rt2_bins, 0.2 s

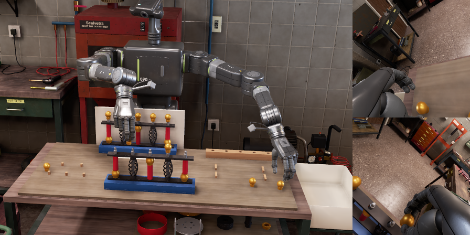R 682 -8 1102, 5 1 -100, 98 18 5, 18, tips 16 28 124, 24 60 126, 6 63 125, -10 43 56, -22 42 51. L 637 559 960, 4 3 -100, -87 -50 -5, 51, tips 15 -13 125, 24 -79 125, 7 -80 125, -10 -40 66, -22 -39 59. Base. Camera 2193 250 1755, -93 -6 -35, -7 100 3

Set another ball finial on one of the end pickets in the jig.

0 126 134 124 128 128 128 246 128 128 128 128 128 128 128 128 128 128 128 128 128 128 128 127 130 115 128 128 128 139 128 127 128 128 130 128 128 130 128 128 128 128 128 128 128 128 128 128
